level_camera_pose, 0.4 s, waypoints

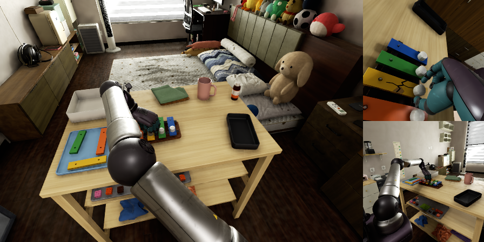R -135 547 550, 0 100 0, 100 0 -4, 19, tips 15 23 124, 15 71 125, 6 43 74, -10 40 67, -22 39 59. Camera 611, 0 67 75, 100 0 0
R466637388500600500600500496019t500500500i500500500m500500500r500500500l500500500

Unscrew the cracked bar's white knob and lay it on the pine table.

R466637387500600500600500496011t500504500i500495500m500500499r500500499l500500501
